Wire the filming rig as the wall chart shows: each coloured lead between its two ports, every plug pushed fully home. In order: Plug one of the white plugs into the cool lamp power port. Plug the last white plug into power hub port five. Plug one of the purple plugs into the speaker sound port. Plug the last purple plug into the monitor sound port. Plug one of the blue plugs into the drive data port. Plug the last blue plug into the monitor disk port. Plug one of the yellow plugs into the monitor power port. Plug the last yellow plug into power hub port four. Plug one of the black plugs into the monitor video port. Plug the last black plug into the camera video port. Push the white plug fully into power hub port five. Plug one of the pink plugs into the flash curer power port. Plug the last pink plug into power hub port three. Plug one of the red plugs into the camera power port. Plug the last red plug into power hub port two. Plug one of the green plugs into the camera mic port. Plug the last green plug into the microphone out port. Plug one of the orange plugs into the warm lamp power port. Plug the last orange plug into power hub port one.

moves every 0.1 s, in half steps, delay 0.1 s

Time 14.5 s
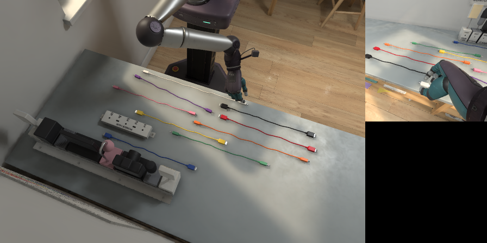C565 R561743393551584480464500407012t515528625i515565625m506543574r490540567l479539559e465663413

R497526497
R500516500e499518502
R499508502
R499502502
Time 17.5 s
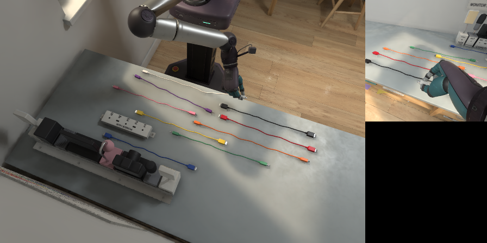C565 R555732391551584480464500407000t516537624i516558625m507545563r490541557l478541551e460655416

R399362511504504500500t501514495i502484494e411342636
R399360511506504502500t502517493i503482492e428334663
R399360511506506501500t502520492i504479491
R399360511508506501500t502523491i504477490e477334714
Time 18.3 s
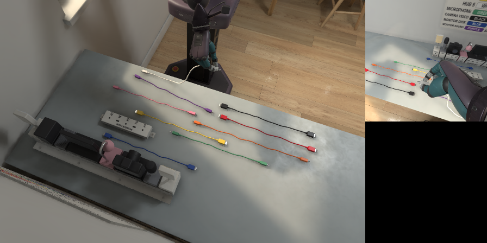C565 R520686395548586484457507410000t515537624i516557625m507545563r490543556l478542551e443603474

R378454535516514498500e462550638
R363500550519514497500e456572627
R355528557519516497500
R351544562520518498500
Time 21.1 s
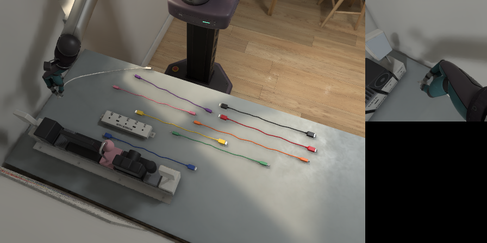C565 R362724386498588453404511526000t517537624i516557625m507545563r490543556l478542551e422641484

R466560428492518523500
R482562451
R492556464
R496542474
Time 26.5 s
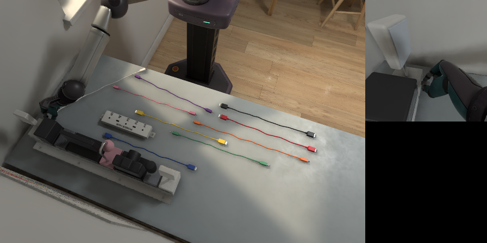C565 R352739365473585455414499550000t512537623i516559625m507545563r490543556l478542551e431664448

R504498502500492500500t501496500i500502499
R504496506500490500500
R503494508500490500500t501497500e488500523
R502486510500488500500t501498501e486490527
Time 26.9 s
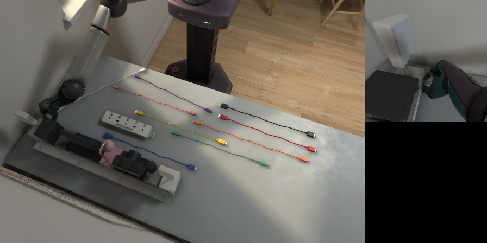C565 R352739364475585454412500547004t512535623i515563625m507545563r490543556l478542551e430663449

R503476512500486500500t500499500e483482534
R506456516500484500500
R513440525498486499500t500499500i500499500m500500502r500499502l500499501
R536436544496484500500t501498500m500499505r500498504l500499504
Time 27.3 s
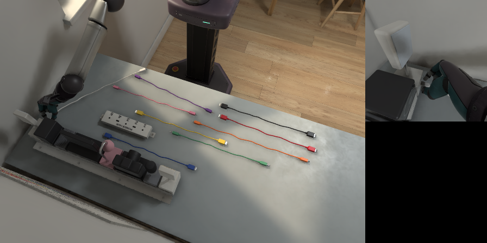C565 R352736365479585452408500540006t513533623i516562625m507545563r490543556l478542551e427660455

R561444566493480501500t502498501i500500501m500499504r500499503l500499503
R588464588488468503500m500499507r500499506l501499505e478416643
R608480603483456504500m500500504e483436669
R622492611478444501500m500501504r500499505l500500503e492466695
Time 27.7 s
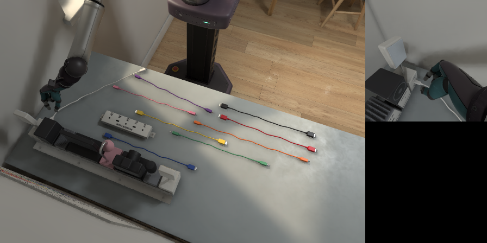C565 R360726374483583447404500529007t514531624i516563626m507543568r490541560l478540555e423646471

R626496611474432500500m500500502r500500502l500500502e504500707
R627496609471422496500m499500502r500500502e522520712
R625496609472414494500m499500502e537530697
R622498605474406491500m500500502l501500501
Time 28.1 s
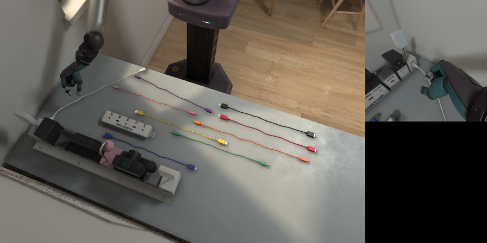C565 R381725392504575434400500494007t515531624i516562626m507543572r490540565l478540558e423643505

R619502602476400490500
R617512598482394490500m500500501
R613518597489392491500l500499501
R608520593495392496500
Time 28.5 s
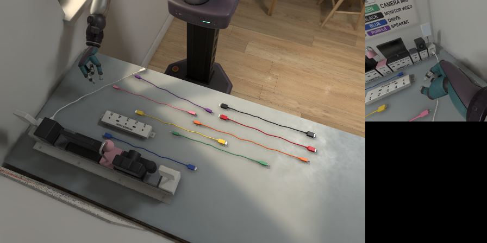C565 R402725409544565438419500442007t515531624i516562626m506543574r490540566l479540559e429645526

R606518587500390500500
R602516581504390506500
R600516576503392512500
R598516571501392518500
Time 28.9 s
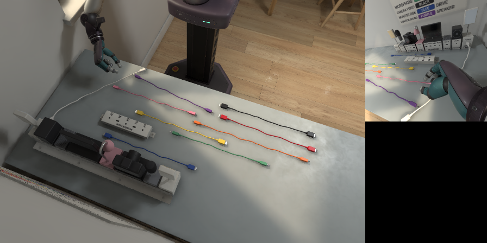C565 R422728425573564475468499405007t515531624i516562626m506544574r490540566l478539560e428643523

R595518567500398520500e484488445
R578528556498414519500
R558538542498434514500
R534544523498460510500
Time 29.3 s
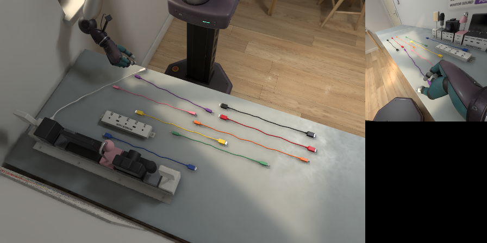C565 R437731438567572517525499403007t515531624i516562626m506544574r490540566l478539560e426640514

R518540510
R506526502
hold
R502504501
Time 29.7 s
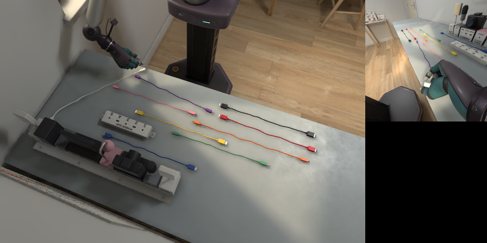C565 R441738441560575527542500409007t515531624i516562626m506544574r490540566l478539560e424643510

hold
hold
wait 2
R503506497t500497500i499503500
R504516491
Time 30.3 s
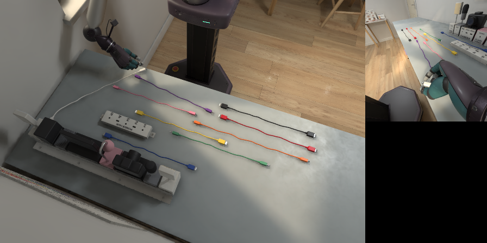C565 R441739441560575528542500409007t515531624i516562626m506544574r490540566l478539560e424644510

R507530483
R510538478
R511540481
R508536486
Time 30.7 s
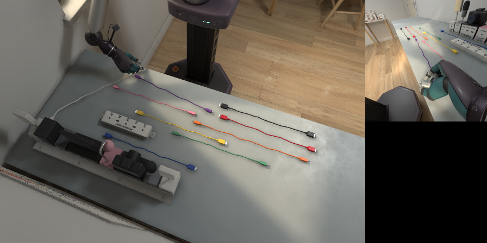C565 R442744439560575528542500409011t515528624i515565626m506544574r490540566l478539560e423647508

R505528493
R503518497
hold
hold
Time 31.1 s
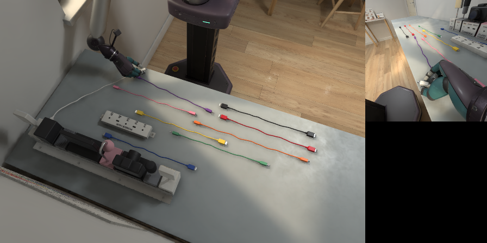C565 R443749437560575528542500409011t515528624i515565626m506544574r490540566l478539560e422651506

hold
Rt500506500i501493500
hold
Rt500506500i501493500
Rt500505500i501493500
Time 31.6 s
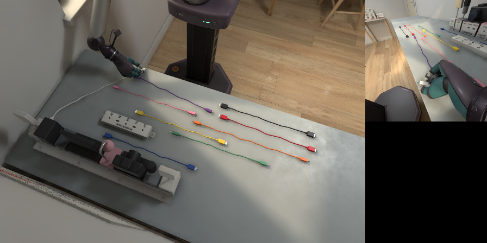C565 R443749437560575527542500409004t515532625i516559626m506544574r490540566l478539560e422651506

Rt500505500i501493500
Rt500506498i501492497l501500499
Rt501516494i503482492m500500497r500500498l501501498
Rt503526488i505474486r500500497l501500497
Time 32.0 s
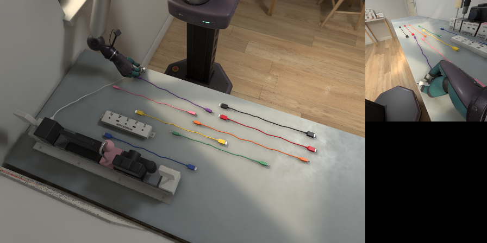C565 R443749437560575527542500409001t515533625i516556627m506544574r490540566l479539560e422651506

Ri505476488m500500497l501500497
Rt502523491i504478490m500500497r500500497l501500497
Rt502519493i504481492m500500497r500500497
Rm500500497l500500498
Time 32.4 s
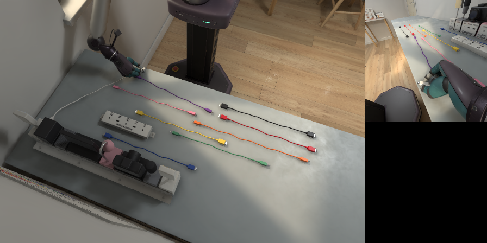C565 R443749437560575527542500409000t515535624i516555626m506544570r490540562l479539556e422652506

Rm500500497r500500497l500500498
Rm500500497l500500498
R502500501
Rm500500497r500501497l500501498
R502502501
hold
Rm500501498r500501499l500501499
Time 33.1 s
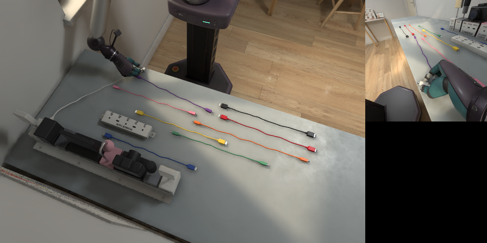C565 R443749437560575527542500409000t515535624i516556626m506544565r490541557l478540552e422652505

Rt502522492i504478490
Rt502524490i504476488r500501499l500501499
Rt503527488i505473486r500501499
hold
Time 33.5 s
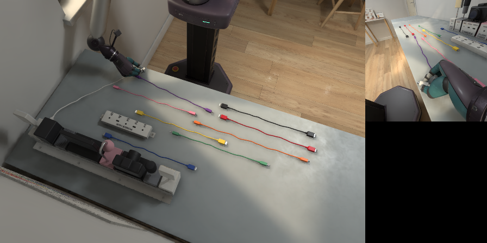C565 R442749437560575528542500409001t516535624i517555626m506545563r490542556l478541551e422652505

Rr500501500
hold
hold
hold
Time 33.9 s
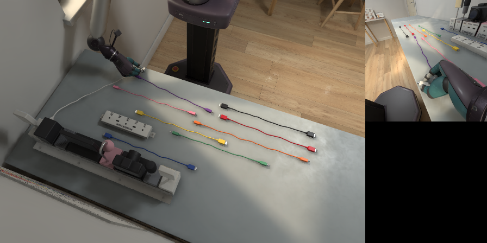C565 R442749437560575528542500409000t516535624i517555626m506545563r490543556l478541551e422652505

R502490501
R503476499501498503500
R502454494500496509500t503523491i504477489
R499442487499494522500t502515495i502484494r500501499
R497442472497488542500t502512496i502488495
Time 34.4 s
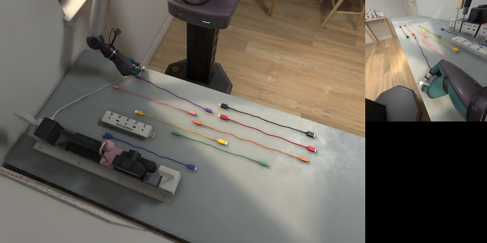C565 R442746437559576528543501409000t515535624i516555626m506545563r490543556l478541551e422648505

R493450460495482563500
R492458449492476579500e537370449
R490464443490472585500t501513496i502486495
R489468441486468588500t502516495i503483493
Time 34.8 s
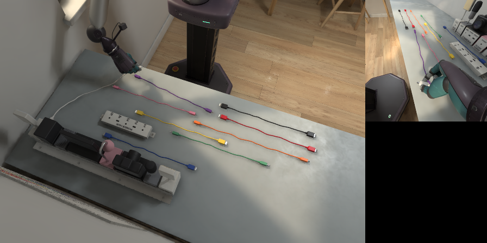C565 R440738431530590531548513414001t516535624i517556626m506545563r490544555l478541551e426630501

R489468441482466586500t502519493i503480491
R488468438477460584500t502522492i503478490
R485466435473456578500t503524490i501475488
R480466430466450573500t506526489i501473486
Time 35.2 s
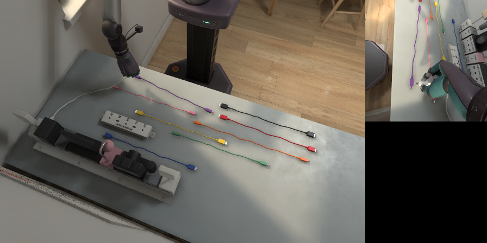C565 R435733421476594523553532422000t514535624i521555626m506545563r490544555l478541551e437608486

R473468425461446564500
R467474416454440550500
R462484412452438536500i505474487
R466496428459448519500e432556541
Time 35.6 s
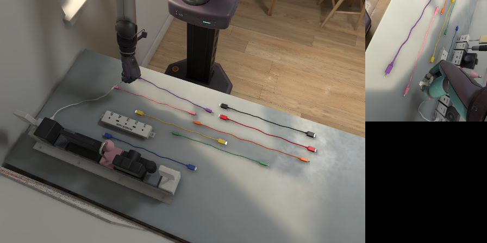C565 R430728407440579491562539432000t514535624i517555625m506545563r490544555l478541551e451597469

R474506449472462505500e407582580
R485512463482474497500e385630635
R481502468485482495500t505524490i505476489e377678678
R474492469482484497500t505527488i505474487e399706679
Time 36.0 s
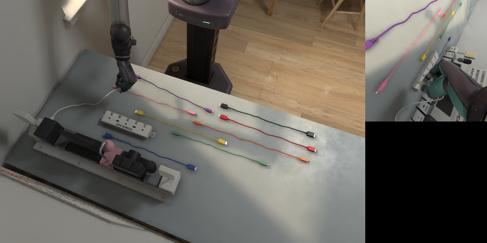C565 R426728395441571461576532443000t516535624i516556625m506545563r490544555l478541551e437609479

R471484470480484496500
R478490471481482494500
R475496461481478489500t502519493i503480491e480680567
R469502445478474480500t501511496i502488495e490692528
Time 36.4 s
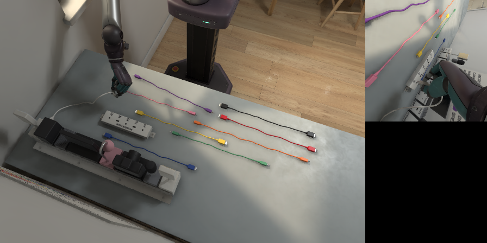C565 R421727389447568449582524448000t517535624i516556625m506545563r490544555l478541551e423642505

R464506432473468471500i500487495e501698494
R466518433475472472500i497486494
R473532441480480481500t503511497i500487495
R482540455489490491500t503512497
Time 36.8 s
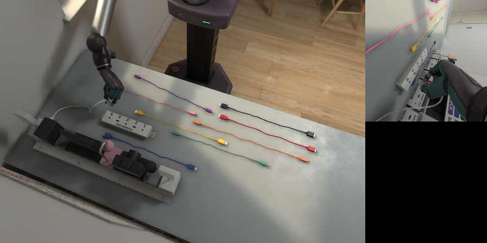C565 R416728378466566433591506459001t516535624i517556626m506545563r490544555l478541551e422673507

R489542469
R496536485
R500528496
Rt500512496
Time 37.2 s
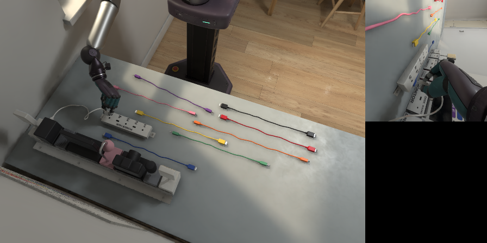C565 R413735372472564428593500463001t518534624i516556625m506545563r490544555l478541551e424684500

R502506501
hold
hold
hold
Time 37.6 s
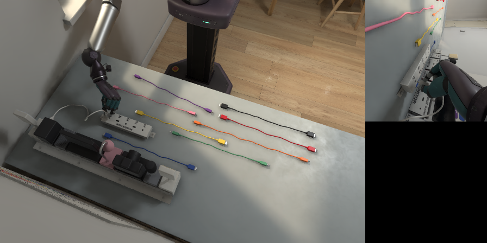C565 R413737372472564428593500463001t517534624i516556625m506545563r490544555l478541551e424685500

hold
hold
R502496501
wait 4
R504502502502500505500t499512496
R504506502502500512500
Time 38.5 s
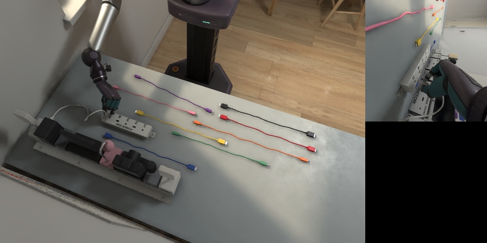C565 R413737372472564429593500463001t517534624i516556625m506545563r490544555l478541551e424685500

R506508502501500513500
R504508502
R503508503502500505500
R502508501501500503500
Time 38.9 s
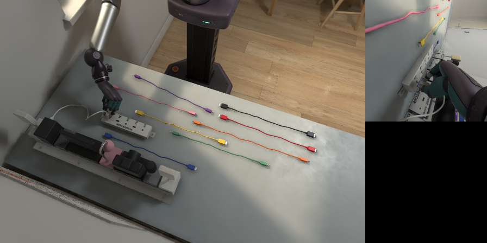C565 R414739372468563429593506463001t516535624i516556625m506545563r490544555l478541551e423684500

hold
hold
Rt501513496i502486495
Rt501512496i502487495
Rt501515495i503484494
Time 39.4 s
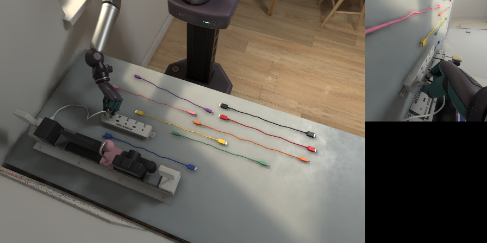C565 R414740372467563429593507463001t516535624i516556625m506545563r490544555l478541551e423684500

Rt502518493i504481492
Rt502521492i504477490
Rt502523490i502474487e495486496
Rt503525489i499472485e492472494
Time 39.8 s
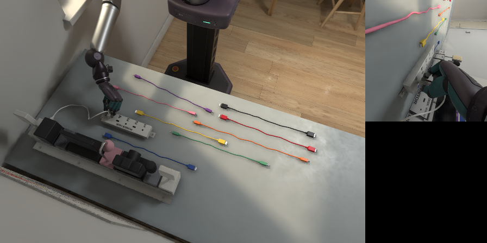C565 R414740372468563429593507464000t516536624i522556626m506545563r490544555l478541551e423684500

R497498503499500497500e493476495
R494500504495500487500t505525489i504472486e502506501
R493504506491500476500
R491506507486500468500
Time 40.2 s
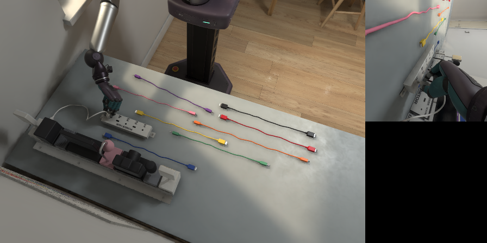C565 R414740372469563429593504464000t515536624i517556625m506545563r490544555l478541551e423681499

R489510506486500466500
R491512505489500471500
R495516502492500479500
R496518500
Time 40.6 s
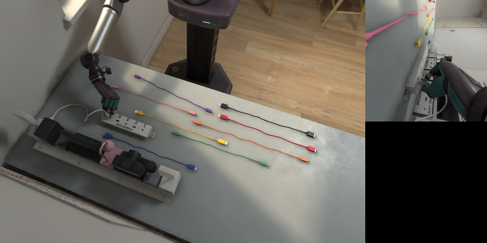C565 R412740373481562424592484464000t514536623i516557626m506545563r490544555l478541551e426691500

R498520499499500497500
R501522498503500508500
R502522496506500511500t508523490i506472486
R501518498506500511500
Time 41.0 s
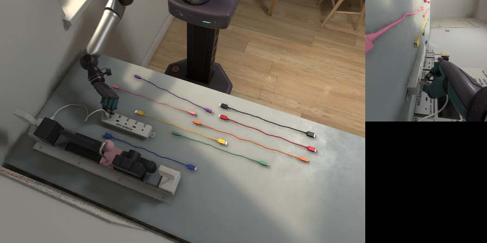C565 R412741373483561422591480465000t512537623i516558626m506545563r490544555l478541551e427693499

R499514497
hold
hold
Rt506514495i503482493
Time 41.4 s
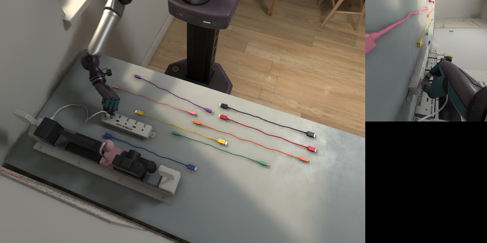C565 R413742372481562424592485465000t512538623i516558626m506545563r490544555l478541551e426692499

R500508500503502503500t501502499i500497499
R500506500504502506500t500498500i500502500
R503504499506500507500t500496500i499503500
R504496500505500509500t501495500i500502499
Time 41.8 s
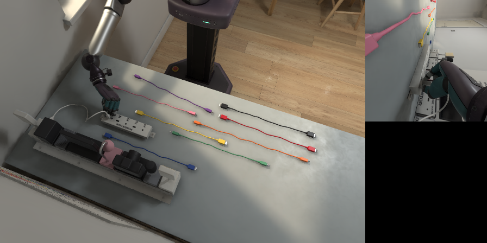C565 R412743372479562425592487464002t512536623i515561626m506545563r490544555l478541551e426691500

R507492503505500509500t500496500
R510490511504500511500t500499500
R515488522506500511500i500502500m500500501r500500501
R519480537506500511500t502500501i500501500m500501504r500499502l500499501
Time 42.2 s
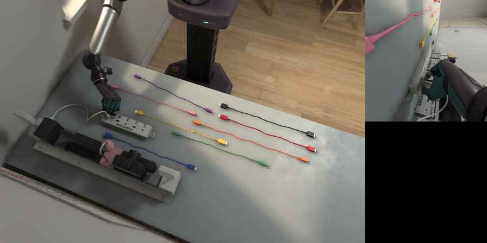C565 R413743373476563426593493463006t512533623i515562625m506545563r490544555l478541551e425688500

R523470547507502509500t502499501m500499507r500499505l501498505
R526458555508514506500t502498501m500499504r500497507l501499504
R529454554511530500500m500499506r500499503l501499506
R527462544513546495500t501499501m500499505r500498504
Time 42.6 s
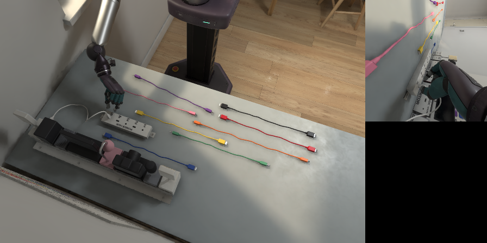C565 R416737381470565431591499459007t514532624i516564625m506544568r490541562l479540555e424679507

R524474530516556489500m500500505r500499503l500499504e490338489
R522482520514564487500l500500502
R520484515513568484500r500500502
R515484515512572483500
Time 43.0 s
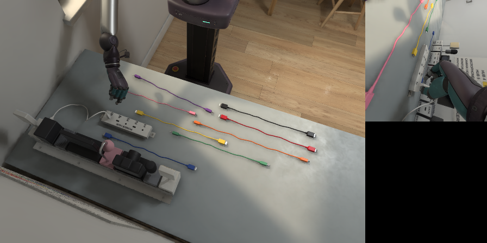C565 R420734387454573450573499432008t515531624i516564625m506544574r490540565l479539559e422654508

R511482516512580481500e569300330
R507478518511590479500
R507476520510598476500
R508476523507602475500
